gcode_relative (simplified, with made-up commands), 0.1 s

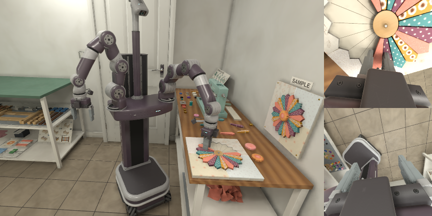R 93 -393 127, 0 0 -100, -56 -83 0, 94. L 534 179 36, 1 0 -100, 42 -91 0, 24. Base. Camera 1099 -420 576, -81 44 -38, 47 88 3

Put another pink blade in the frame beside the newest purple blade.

T2 G91 G1 X-0.3 Y-0.3 Z0.1 A0.0 B0.0 C0.0 S40.5
